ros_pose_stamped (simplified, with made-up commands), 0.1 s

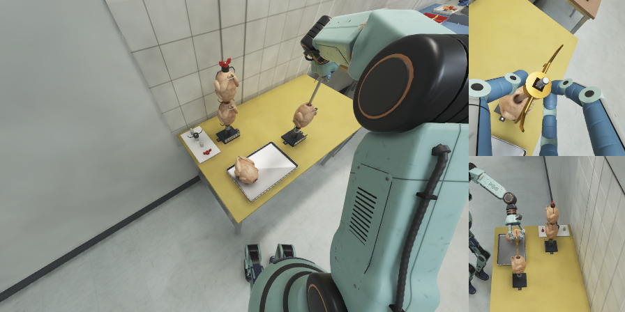R 681 -169 421, 52 -58 -63, -75 -66 -1, 19, tips 0 -34 146, 7 7 146, -4 7 144. Base. Head 0 56. Camera 46 210 754, 56 0 -83, 0 -100 0
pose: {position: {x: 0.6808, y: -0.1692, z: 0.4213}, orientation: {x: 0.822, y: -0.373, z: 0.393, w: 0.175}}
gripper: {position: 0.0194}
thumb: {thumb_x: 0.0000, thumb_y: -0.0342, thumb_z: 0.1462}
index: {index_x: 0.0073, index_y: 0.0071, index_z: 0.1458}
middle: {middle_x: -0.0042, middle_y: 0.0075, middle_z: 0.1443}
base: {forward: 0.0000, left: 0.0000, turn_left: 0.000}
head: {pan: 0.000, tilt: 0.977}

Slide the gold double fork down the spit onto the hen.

pose: {position: {x: 0.6808, y: -0.1692, z: 0.3823}, orientation: {x: 0.822, y: -0.373, z: 0.393, w: 0.174}}
gripper: {position: 0.0043}
thumb: {thumb_x: 0.0000, thumb_y: -0.0113, thumb_z: 0.1377}
index: {index_x: -0.0036, index_y: -0.0024, index_z: 0.1386}
middle: {middle_x: 0.0088, middle_y: -0.0074, middle_z: 0.1321}
base: {forward: -0.0001, left: 0.0001, turn_left: 0.000}
